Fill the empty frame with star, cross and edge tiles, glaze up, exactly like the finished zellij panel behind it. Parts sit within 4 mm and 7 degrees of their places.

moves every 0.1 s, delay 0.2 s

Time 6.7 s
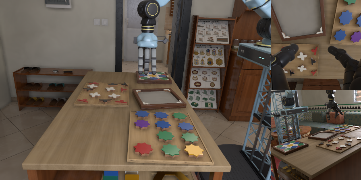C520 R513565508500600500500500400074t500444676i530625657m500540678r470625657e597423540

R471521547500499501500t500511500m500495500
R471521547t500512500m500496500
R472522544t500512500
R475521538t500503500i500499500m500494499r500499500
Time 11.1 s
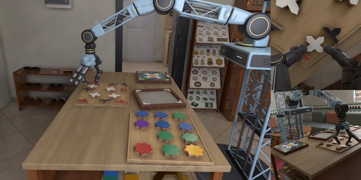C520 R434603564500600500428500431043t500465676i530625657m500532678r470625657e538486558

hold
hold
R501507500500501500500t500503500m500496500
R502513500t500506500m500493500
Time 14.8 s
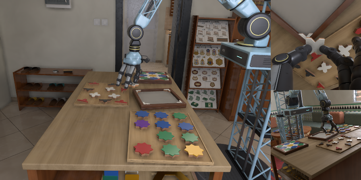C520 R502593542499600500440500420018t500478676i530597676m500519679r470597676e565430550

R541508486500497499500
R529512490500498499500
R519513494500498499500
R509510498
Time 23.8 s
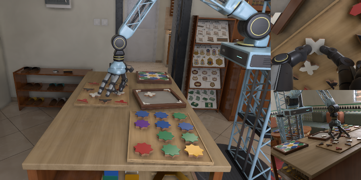C520 R478606538500600500440500420018t500478675i530621659m500519678r470620661e551449549

R500501500i500492506m500461479r500492506
Ri500492505r500492505
R500500500t500523490i500492505m500464482r500492505
R500499500t500519492i500492505m500470486r500492505
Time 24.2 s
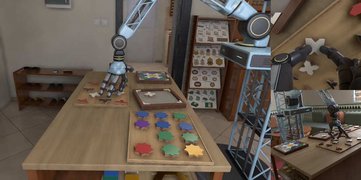C520 R478606538500600500440500420018t500478675i530612667m500519678r470611668e551449549

R500497500t500514495i500492505m500477490r500492505
R500493500t500511496i500492504m500482492r500492504
R501489500i500491504r500496502
R505485498i500493503r500498501
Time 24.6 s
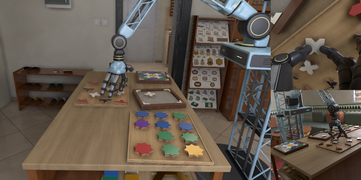C520 R478605538500600500440500420018t500478675i530602673m500519678r470601674e551449549

R511484495r500498501
R521485490
R531487486500499500500
R540491483500498499500
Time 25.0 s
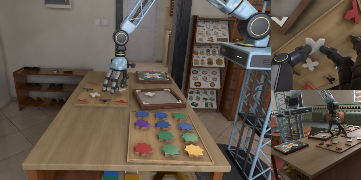C520 R481599537500600500440500420018t500478675i530594676m500519678r470597676e554444549

R546495481
R548498479500499499500
R548499479500499500500t500513495m500478490
R548500480500498500500t500516494m500474488
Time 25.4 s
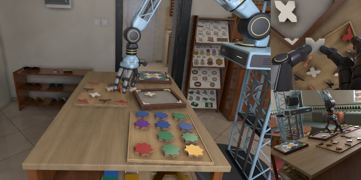C520 R498596530500600500442500419018t500478675i530594676m500519678r470596676e561433544

R547502481t500511496i500499501m500481492r500499500
R542505482500498499500i500500501
R536509484t500512495m500480491r500499500
R526512489t500511496m500482492
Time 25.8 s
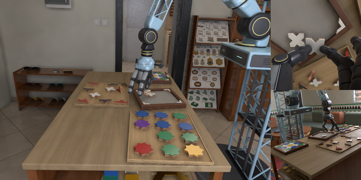C520 R518596521499600500443499418018t500478675i530594676m500519678r470595676e568425538

R517513493
R508509497
hold
hold
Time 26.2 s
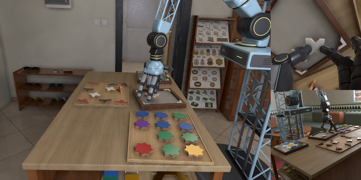C520 R528600517500600500444500417018t500478675i530594677m500519678r470594676e569425532

hold
R500503500500499500500t500508497m500486494
R500505499t500506498m500489496
R500507499t500505499m500491497
R500508500t500504499i500502499m500493497r500501499
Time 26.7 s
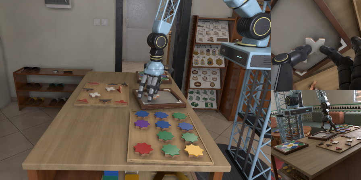C520 R528600517500600500445500417018t500478675i530594677m500519678r470594676e568425531

R500508500t500503499i500504498m500494498r500504498
R500507500i500507496m500495498r500507497
R500507500t500502499i500509495r500509496
R500508500i500509495m500496498r500508496
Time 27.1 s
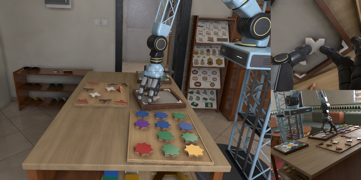C520 R528603517500600500445500416018t500477676i530596676m500519678r470596676e566427531

Ri500507496m500496499r500507496
Ri500505497r500505497
hold
Ri500503498r500503498
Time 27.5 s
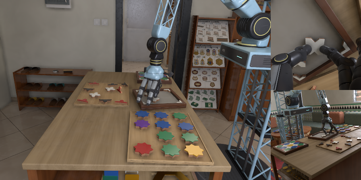C520 R528605517500600500445500416019t500477676i530606671m500519678r470605671e565429530

hold
Rt500499500i500505497m500500499r500505496
Rt500493500i500511492m500508500r500511492
Rt500489500i500513490m500512500r500513490
Rt500488501i500511491m500512501r500511492
Rt500491500m500507500r500506495
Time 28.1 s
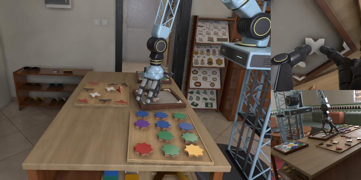C520 R528605517500600500445500416021t500476675i530614666m500520678r470614665e565429530

Rt500496500
Rt500499500
hold
R500500500
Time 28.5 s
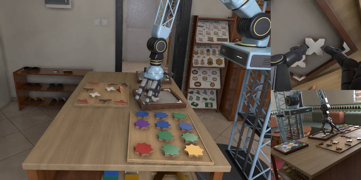C520 R528606517500600500445500416044t500465676i530624657m500532678r470624657e565429530

R500498500
R500494500
R499491501
R495488501500501500500
R487486502500502500500
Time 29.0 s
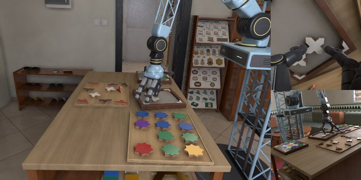C520 R528604517500600500445500416044t500465676i530624657m500532678r470625657e566428530

R474486503500504500500
R462490505500507500500
R452495507500508499500
R446498508500507499500
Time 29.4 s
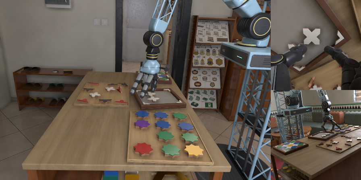C520 R520598518499600500442499419044t500465676i530624657m500532678r470625657e568425533

R443500508500507500500
R443501508500507501500
R443502508500507501500
R443501508500507501500
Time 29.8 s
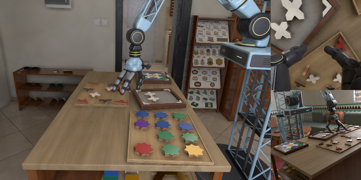C520 R498596521501600500433501426044t500465676i530624657m500532678r470625657e562432536

R442501508500508501500
R442501508500508501500
R443503508500507501500
R444505508500507501500
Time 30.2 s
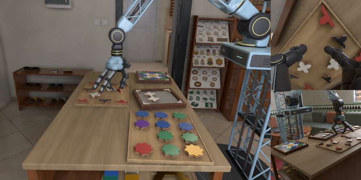C520 R474596524501600500425501434044t500465676i530624657m500532678r470625657e554444538

R449509507500507501500
R456512506500507501500
R469514504500505502500
R481514503500503502500
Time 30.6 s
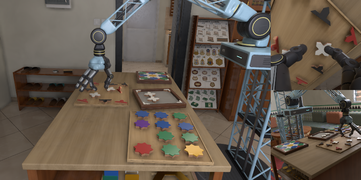C520 R452599527502600500419501442044t500465676i530624657m500532678r470625657e545461538

R492509501
R497505500
hold
R501501500
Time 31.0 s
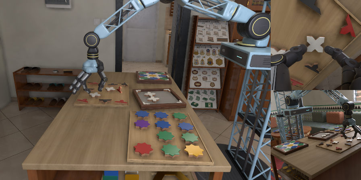C520 R444603528500600500416500445044t500465676i530624657m500532678r470625657e540472538

R501502500t500501500m500498500
R500507500t500505500m500495500
R500513500500501500500t500508500m500492500
R500512500t500511500m500490500
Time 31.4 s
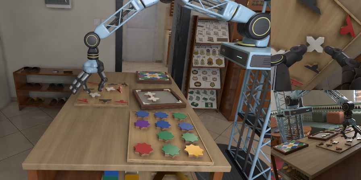C520 R444603528500600500416500445042t500466676i530624657m500531678r470625657e540472538

Rt500512500m500489500
R500501500t500502500m500499500
Rt500503498i500498502m500494497r500498502
Rt500506498i500496504m500490497r500495504
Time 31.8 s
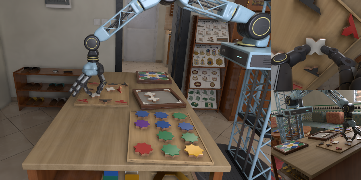C520 R444606528500600500416500446022t500476676i530624657m500521678r470625657e540474538

Rt500507498i500495505m500489497r500494505
Rt500507499i500493506m500488497r500494505
Rt500507498i500496503m500488496r500494504
R500501500i500499501m500486495r500495504
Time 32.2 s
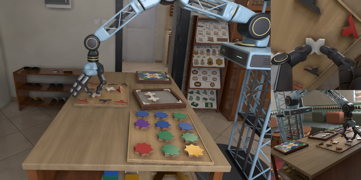C520 R444606528500600500416500446019t500478675i530621661m500520678r470620661e540474537

Rt500508497i500498501m500485494r500496503
R500500500t500509497i500497502m500484494r500497502
hold
R500499500t500511496i500495503m500482493r500497502
R500497500i500495503m500481492
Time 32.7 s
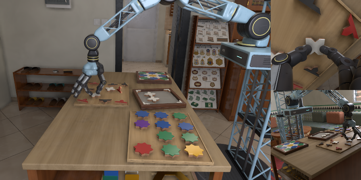C520 R444606528500600500416500446018t500478675i530615665m500520678r470612666e540474537

R500493500t500512496i500495503m500480492r500497502
R501489500t500513495i500497502m500479491r500497502
R506485500500499500500t500514495i500497502m500478491r500497502
R512484499500498500500i500497502m500477490
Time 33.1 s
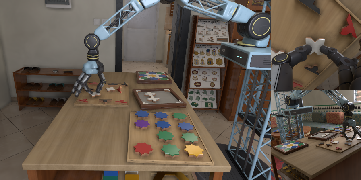C520 R444604528500600500416500446018t500478675i530610668m500519678r470610668e540473538

R524485498500496500500t500515494m500476489r500498501
R536488497500495499500t500516494i500497502m500474489r500498501
R546492496500494499500t500517493m500473488r500497502
R551495496500494500500e522457497
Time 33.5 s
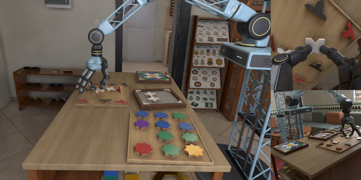C520 R452598527500600500418500442018t500478675i530607670m500519678r470607670e543464538

R553498496500494500500t500518492i500497501m500471486r500497502
R554498496500495499500
R554499496500495499500t500520492i500497501m500469485r500497501
R554500496500494499500
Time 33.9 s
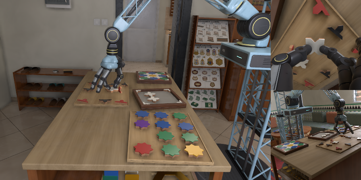C520 R473596526499600500424499436018t500478675i530603672m500519678r470604672e552447538

R554500496500494499500t500521491i500498502m500467483r500498501
R554499496500494499500
R554499496500494499500t500523490i500497502m500465482r500497501
R554499496500494499500
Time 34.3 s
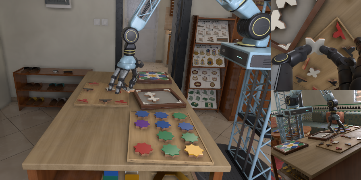C520 R495595524499600500429499429018t500478675i530601673m500519678r470601673e560434537

R553500496500494499500t500524489i500497501m500463480r500497501
R553500496500494499500
R554501496501495499500t500525489i500497501m500462479r500498502
R553502496501495499500
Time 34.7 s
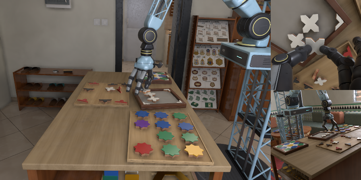C520 R518595522499600500436499423018t500478675i530598675m500519678r470598674e568425536

R548506496500494499500
R541510498500494499500i500499501r500498501
R529513498500496499500
R519513498500498499500
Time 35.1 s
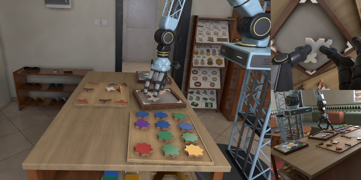C520 R539596521499600500442499418018t500478675i530596675m500519678r470596676e575419532

R509509499500499499500
hold
hold
hold
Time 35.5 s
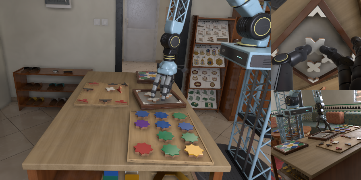C520 R546600521500600500445500416018t500478675i530595676m500519678r470595676e573420529

R500504500t500521491i500499500m500468484r500498500
R501506499t500515494m500476489
R501508499t500512496m500480492r500499500
R500508499t500510497m500484494
R500508500t500508497m500486494r500501500
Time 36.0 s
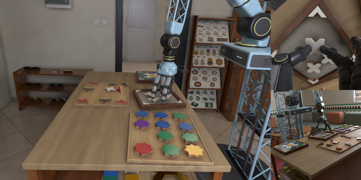C520 R546601520500600500445500416018t500478675i530594676m500519678r470593677e573421529

R500508500t500507498m500488496
R500508501t500506498m500490496
R500508501
R500505500t500505498m500491497
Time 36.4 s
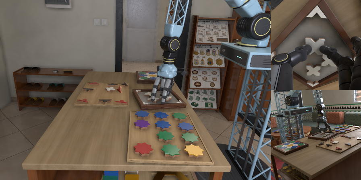C520 R546604520500600500445500417018t500478676i530594676m500519678r470594676e570424528

Rm500492497
Ri500501500r500501500
Rr500502499
Rt500504499i500502499m500493498r500502499
Rt500501499i500506497m500497498r500509496
Rt500494500i500519489m500506500r500519489
Rt500489500i500520488m500512500r500520487
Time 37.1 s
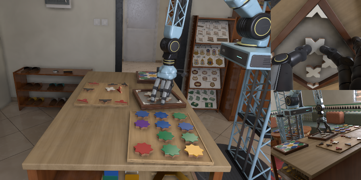C520 R546606520500600500445500417018t500477675i530596676m500519678r470596676e569425528

Rt500488501i500516489m500513501r500516489
Rt500489501i500514489r500513490
Rt500495500
Rt500499500m500501500
